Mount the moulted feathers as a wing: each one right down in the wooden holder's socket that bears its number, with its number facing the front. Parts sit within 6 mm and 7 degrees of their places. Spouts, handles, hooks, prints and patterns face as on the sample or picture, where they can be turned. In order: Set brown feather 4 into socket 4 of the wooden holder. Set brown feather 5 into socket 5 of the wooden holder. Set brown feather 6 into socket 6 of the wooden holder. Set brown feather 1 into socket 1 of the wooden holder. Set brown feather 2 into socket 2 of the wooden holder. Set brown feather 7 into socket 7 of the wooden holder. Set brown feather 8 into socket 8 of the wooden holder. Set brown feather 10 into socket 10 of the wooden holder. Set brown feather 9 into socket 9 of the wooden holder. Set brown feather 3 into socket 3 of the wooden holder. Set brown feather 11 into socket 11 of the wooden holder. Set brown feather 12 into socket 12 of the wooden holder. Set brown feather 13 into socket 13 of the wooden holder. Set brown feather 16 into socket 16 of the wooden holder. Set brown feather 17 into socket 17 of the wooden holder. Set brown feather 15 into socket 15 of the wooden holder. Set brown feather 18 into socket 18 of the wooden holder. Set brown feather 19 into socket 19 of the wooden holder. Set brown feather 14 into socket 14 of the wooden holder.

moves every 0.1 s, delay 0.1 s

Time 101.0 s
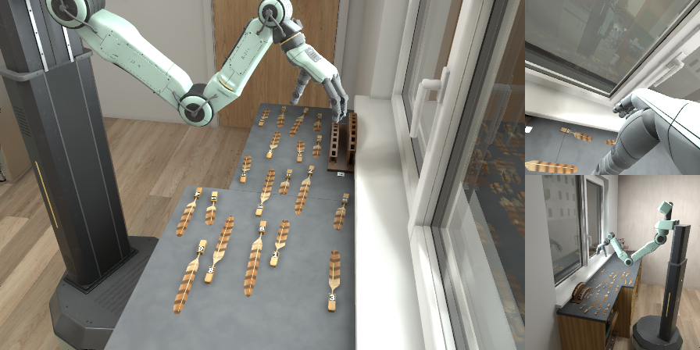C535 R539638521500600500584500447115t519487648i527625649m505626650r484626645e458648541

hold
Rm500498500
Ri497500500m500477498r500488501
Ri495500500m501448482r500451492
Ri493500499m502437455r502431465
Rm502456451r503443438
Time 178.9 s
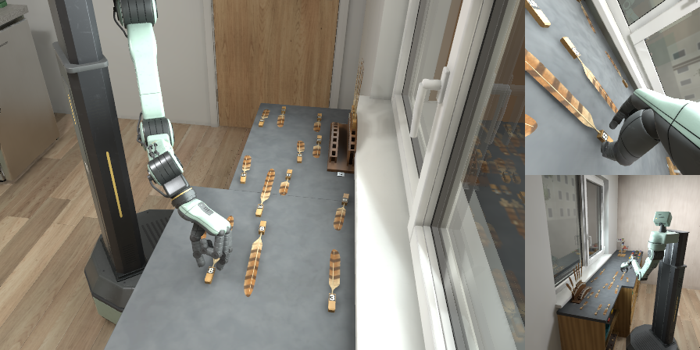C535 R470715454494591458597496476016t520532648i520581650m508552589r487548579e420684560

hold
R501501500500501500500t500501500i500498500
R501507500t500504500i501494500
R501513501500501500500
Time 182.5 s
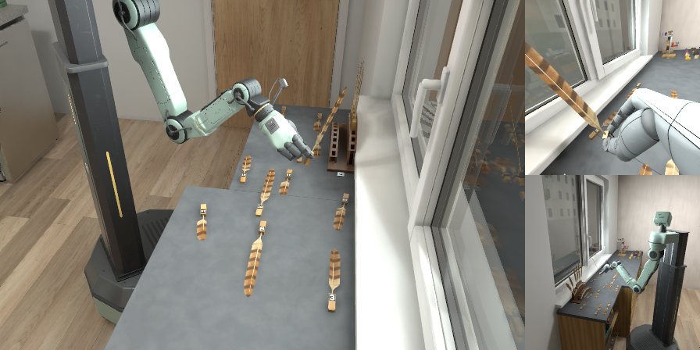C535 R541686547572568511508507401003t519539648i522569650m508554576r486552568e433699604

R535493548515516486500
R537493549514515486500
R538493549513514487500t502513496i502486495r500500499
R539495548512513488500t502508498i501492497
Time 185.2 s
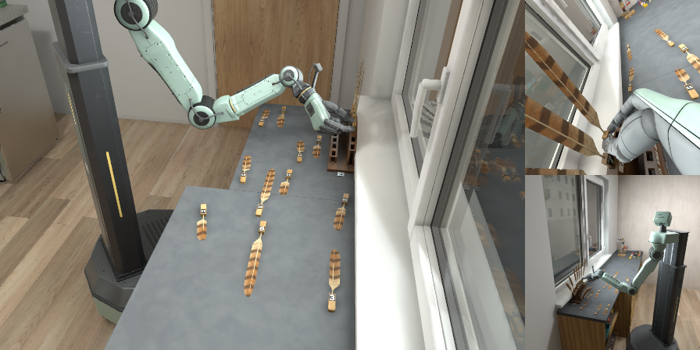C535 R576688586593538497482538410004t520538648i522569650m508554576r486552567e449694619

R501506502499500500500t499508498i501492498
R501508503t499510497i502491497
R502511504498500502500t499511497i502489497
R502511505497499503500t500512497i502488496
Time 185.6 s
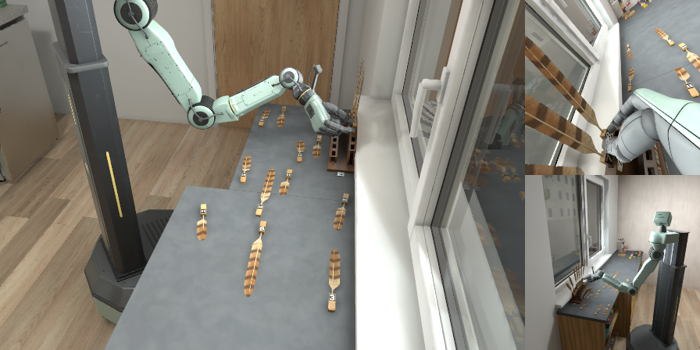C535 R576690586592538496481537409003t520539648i522568650m508554576r486552567e449694620

R502509504t500513497i502487496
R502506502499500501500t500514496
hold
hold
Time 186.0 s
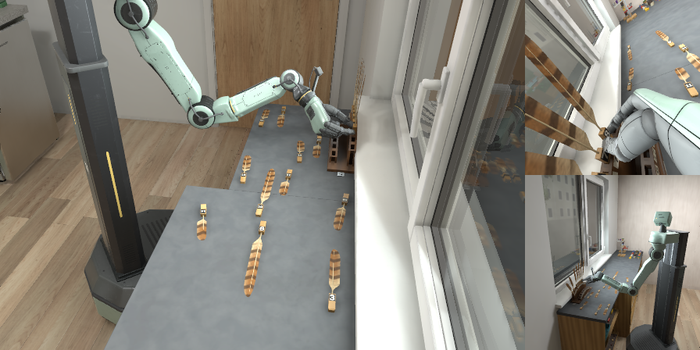C535 R577692587592539496481534408003t520539648i523568650m508554576r486552567e448694620

hold
R500501499t500507498i501493498
R498500498t500499500i500499500
R495499499i500501500
R492496499
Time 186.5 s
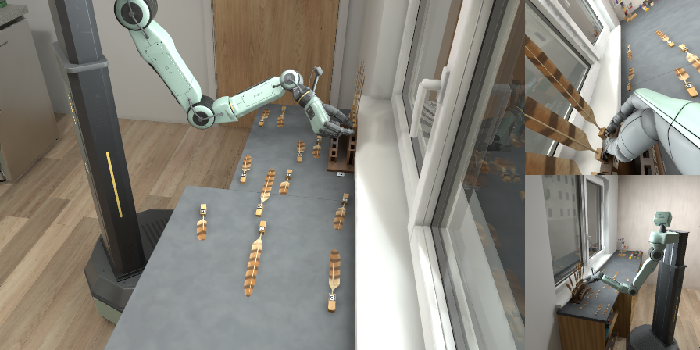C535 R576692587592540496481534408005t520537649i523569651m508554576r486552567e448694620

R491487499t501500500i500502500
R493480498t500497500i499506500m500499503r500499504
R497485498t500498500m500499505r501497507
Rt499499500m500497507r501497508
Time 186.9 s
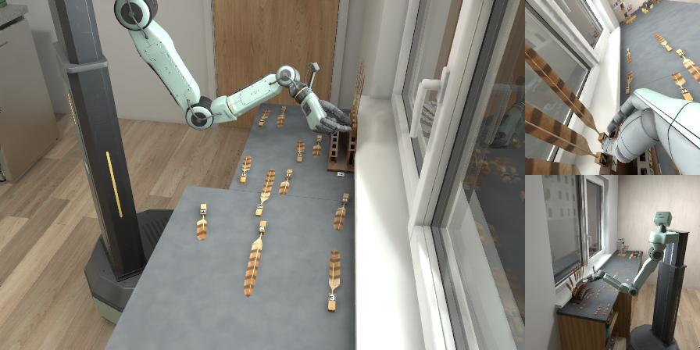C535 R573686586592540496481534408008t520536648i522574650m508553578r486550571e447694620

Rt499501500i499502500m500499508r500499507
Rm500501505r500500505
Rt500501500i500498500m499501506r500500504
R502497499t500504500i500494500
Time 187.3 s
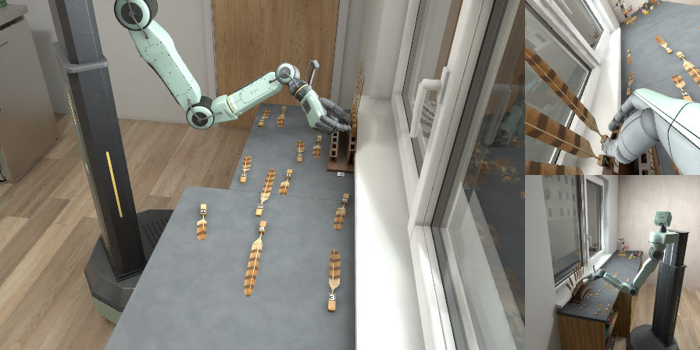C535 R573686586592540496481534408008t519536648i521576650m508552586r487549578e448694620

R504494498t500504500
R507496497t500504500i500494500
R509500498t500504500
R507505501
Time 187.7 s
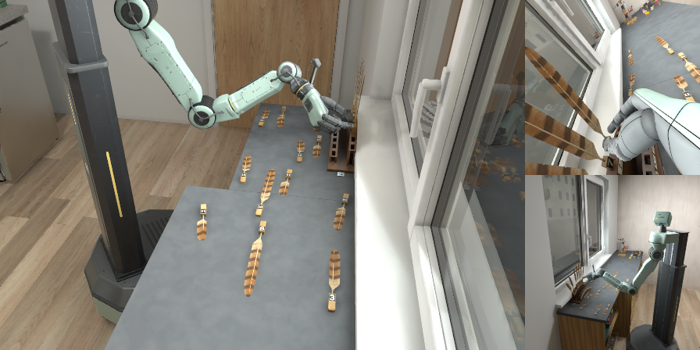C535 R575685585592540496481534408000t520541648i521569651m508552589r487548580e450693619

R503509503t500504500
R501509503t500502499i501496498r500500499
R500509503t500506498i502491497m500500497r500500497
R501508502m501500496r500500496
